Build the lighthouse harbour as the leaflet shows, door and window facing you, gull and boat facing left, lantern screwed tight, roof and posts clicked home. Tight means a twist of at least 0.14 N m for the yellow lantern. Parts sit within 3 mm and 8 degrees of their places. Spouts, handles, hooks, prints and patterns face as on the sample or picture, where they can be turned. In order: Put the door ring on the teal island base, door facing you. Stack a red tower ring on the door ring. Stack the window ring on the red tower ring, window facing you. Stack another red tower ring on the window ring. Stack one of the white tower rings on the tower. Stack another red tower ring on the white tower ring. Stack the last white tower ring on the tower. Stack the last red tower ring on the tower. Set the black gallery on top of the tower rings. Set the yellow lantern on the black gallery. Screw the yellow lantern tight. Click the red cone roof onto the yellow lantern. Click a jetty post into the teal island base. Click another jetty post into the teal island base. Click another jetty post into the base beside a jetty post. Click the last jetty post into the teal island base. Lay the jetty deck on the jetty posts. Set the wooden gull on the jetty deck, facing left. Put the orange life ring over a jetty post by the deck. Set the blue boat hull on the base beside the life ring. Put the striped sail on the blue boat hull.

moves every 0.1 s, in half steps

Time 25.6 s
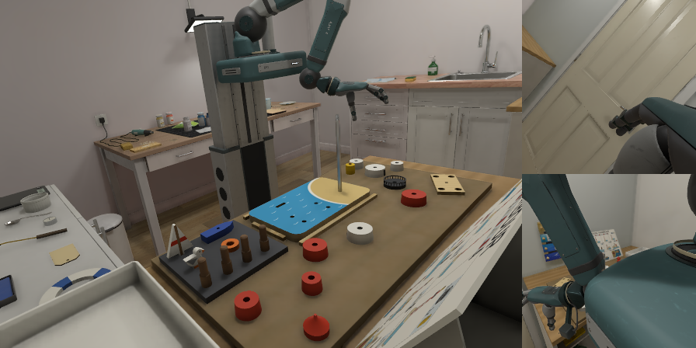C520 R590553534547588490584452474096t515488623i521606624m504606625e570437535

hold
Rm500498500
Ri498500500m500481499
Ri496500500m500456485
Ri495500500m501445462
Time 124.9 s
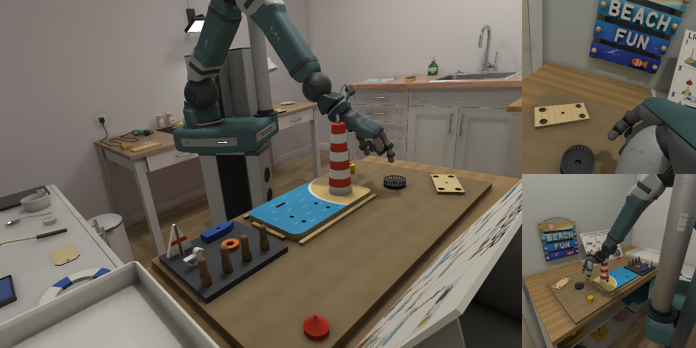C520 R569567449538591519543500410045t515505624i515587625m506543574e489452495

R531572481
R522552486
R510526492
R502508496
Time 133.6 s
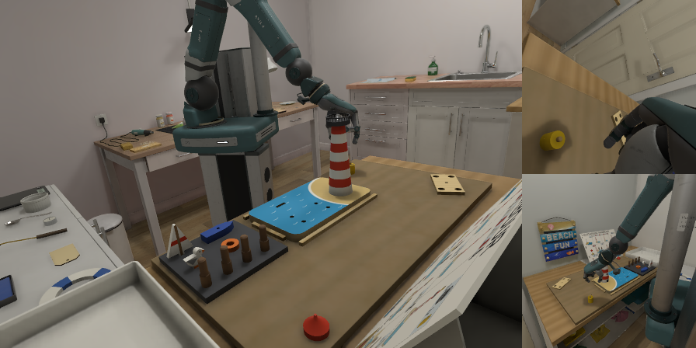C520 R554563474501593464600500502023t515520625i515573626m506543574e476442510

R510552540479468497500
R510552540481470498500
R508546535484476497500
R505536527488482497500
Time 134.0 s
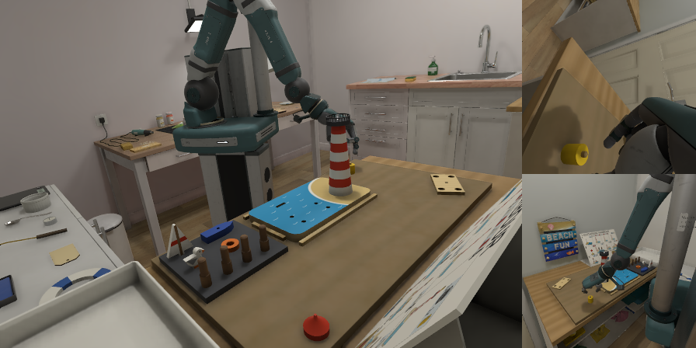C520 R556573480509588454598500520023t515520625i515573626m506543574e486446509

R504518515493490497500
R501504507498496499500
hold
hold
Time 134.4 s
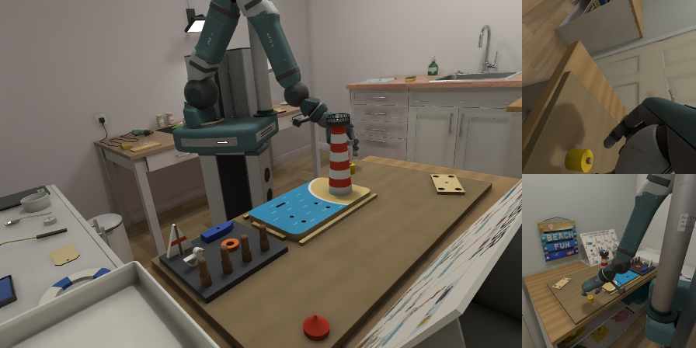C520 R557575482512587452597500525023t515520625i515573626m506543574e488447509

R505518494500502500500
R510536487
R509540489500502500500
R503534495
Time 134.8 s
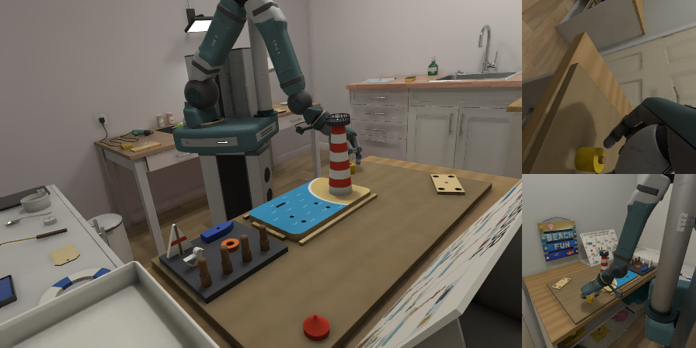C520 R558582480512587452597500524023t515520625i515573626m506543574e494452507

R499518497
R500506500
hold
Rt500505500i500494500
hold
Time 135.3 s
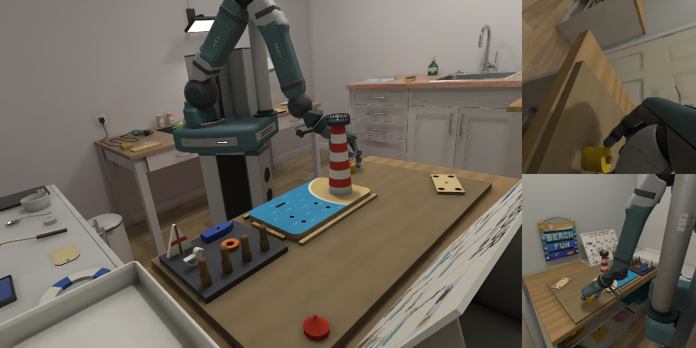C520 R558584480512587451597500524022t515521625i515572626m506543574e496453506

Rt500505500i500494500
Rt500505500i500493500
Rt500505500i500493500
Rt500501499i500497499
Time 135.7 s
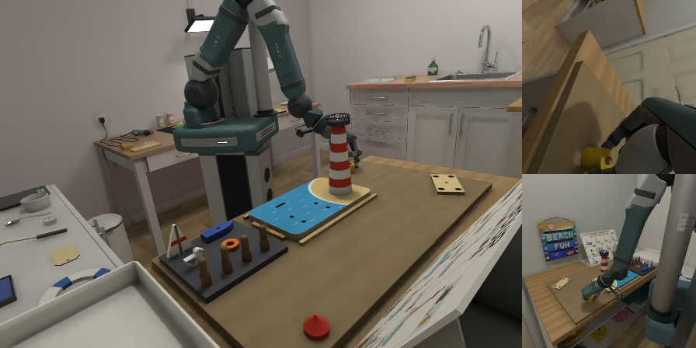C520 R558583480512587451597500524013t515526625i515565626m506543574e496453506

Rt500505498i501495498
Rt500509497i501491497m500500497
R500496500t501512497i502489497
R497474497m500500497
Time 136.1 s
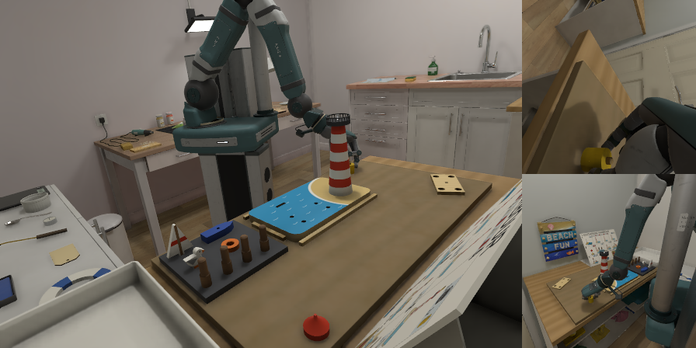C520 R558583480512587451597500524012t515527624i515564625m506544572e496453506

R495448491500502500500m500500497
R489428477500506500500m500500497
R484416462500510500500m500500497
R482408452500512500500
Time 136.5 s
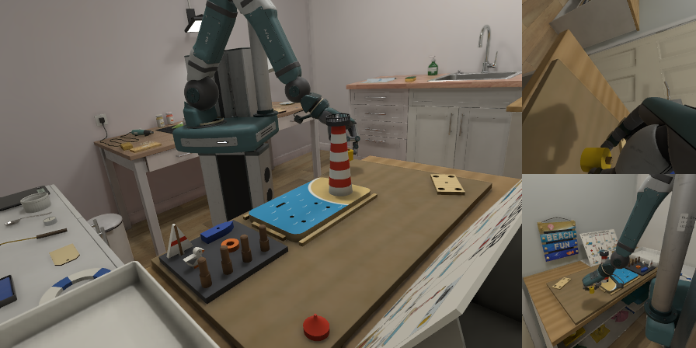C520 R557569475510587451598500519012t515527624i516564625m506544568e483445509

R481406451500512500500i501490497m500500497
R481406451500514500500
R481406450500514500500m500500497
R480406449499512502500
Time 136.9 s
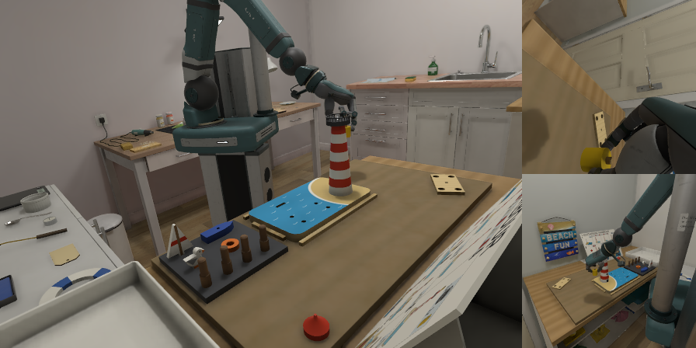C520 R553548465505587451600499510012t515527624i516564625m506544565e466438514

R480406449499512502500
R479408446500514500500m500501499
R477416439500514500500
R473440426500518500500
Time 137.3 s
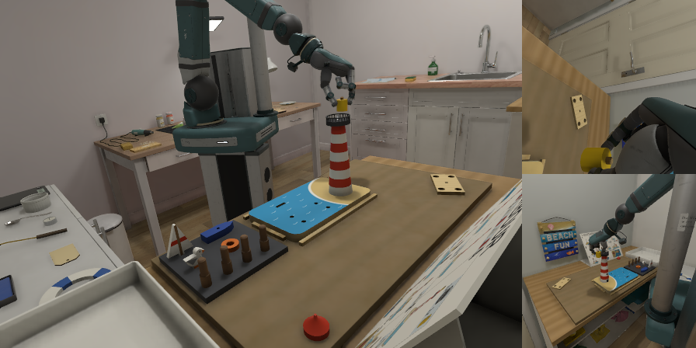C520 R548529454500587450600500500012t515527624i516564625m507544563e456436518

R467470414500520500500
R470498422499518502500
R477516441497512501500
R485516466498506499500
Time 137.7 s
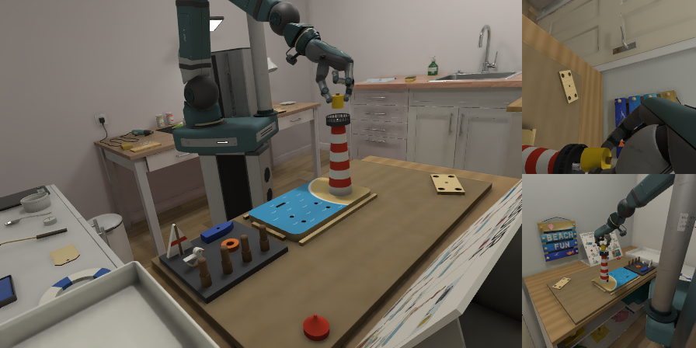C520 R542527439494587451599500488012t515527624i516564625m507545563e457437515

hold
hold
R498500499500500500500
hold
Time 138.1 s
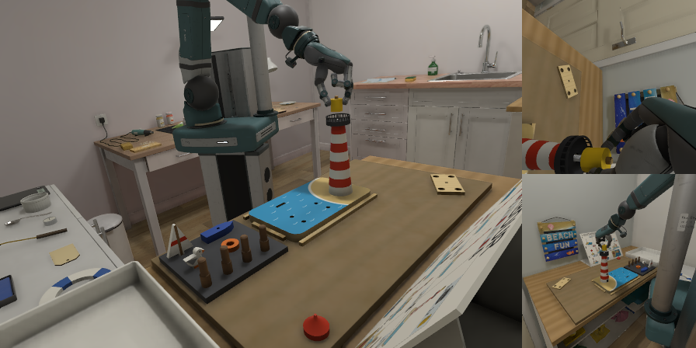C520 R541527438493587450599500487012t515527624i516564625m507545563e458437515

R499506497498500499500t502509498i501491497
R499512497497500497500i501491498
R500512500
R502510501i501492498
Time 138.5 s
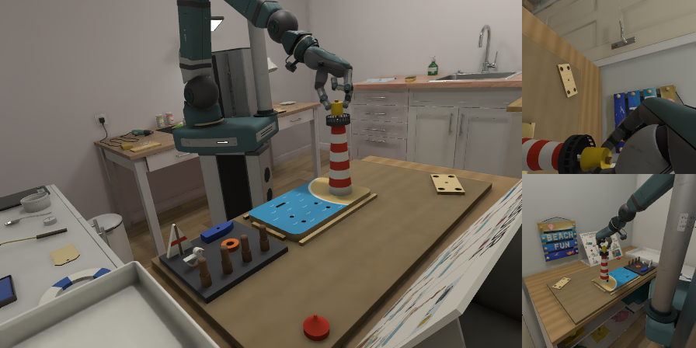C520 R541529437495586449599498487012t516527624i516564626m507545563e458437514

R500510500t500508499
R500510500501502498500
R501506498510510498500
R500500496520518496500
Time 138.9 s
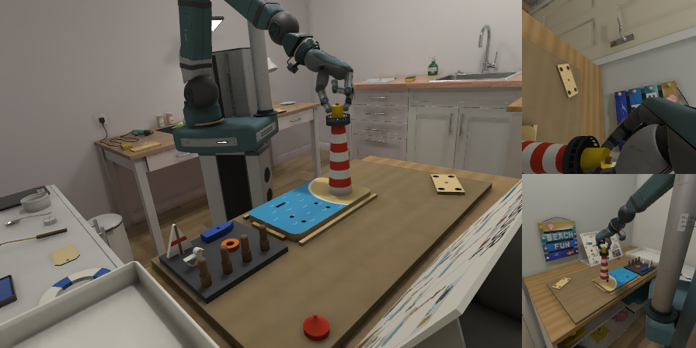C520 R541531437493589454598498482012t515527624i515564626m507545563e459437513

R501500494527526495500
R499500493530532492500
R499500493529536489500
R499500493527536488500
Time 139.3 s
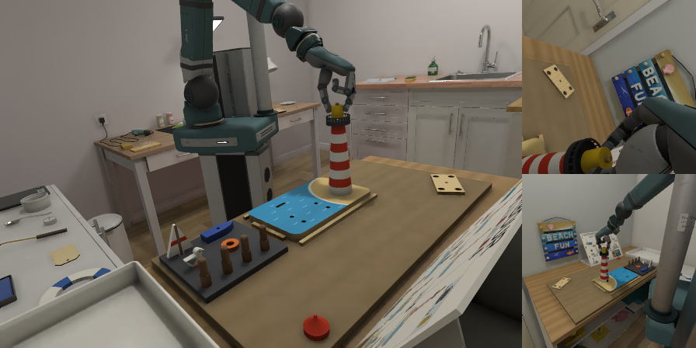C520 R541531437491596473592498461012t515527625i516564625m507545563e461438511

R496500494526538486500
R496502494525538485500
R496502494523538484500
R495502496522538481500
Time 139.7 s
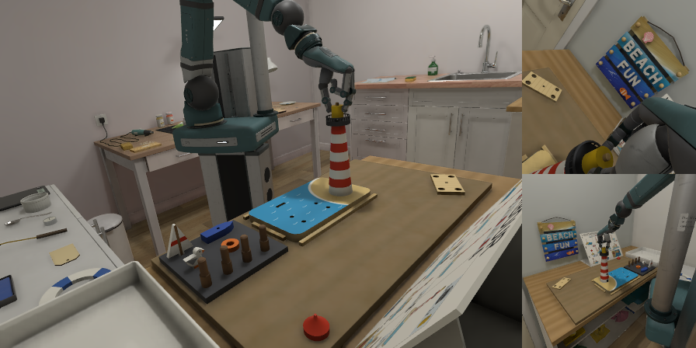C520 R541531436499600496575498434012t515527625i516564625m507545563e462438510

R495502496520540481500
R495502497519540478500
R495502497517538477500
R495502497515538476500
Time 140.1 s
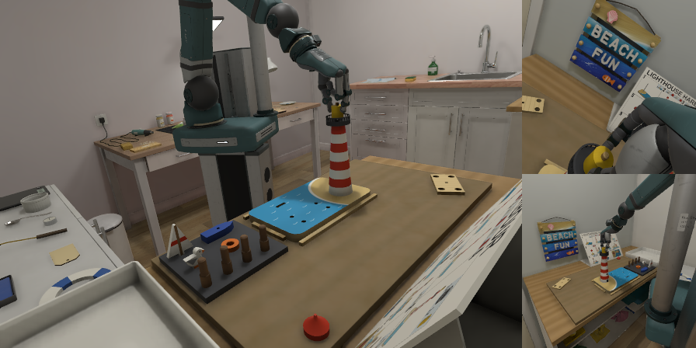C520 R541531436516598507552498415013t515527625i516564625m507545563e461438510

R494502499514538474500
R494504499513536473500
R493504501512534470500
R493504501509534467500
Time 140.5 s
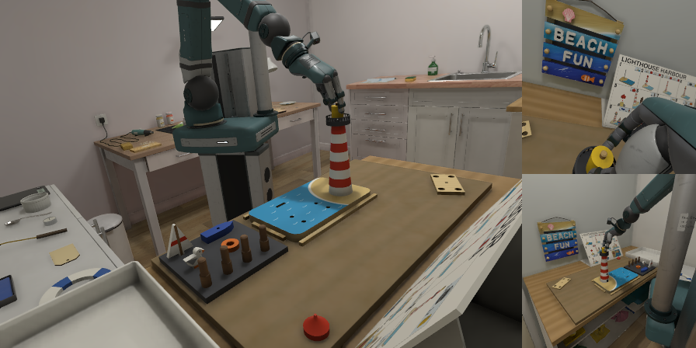C520 R540531436536593510530498405012t515527625i515564625m507545563e458437512

R493504501507532466500
R493504501507528466500
R495504502505522469500
R495504502503516475500t501506499i500494499
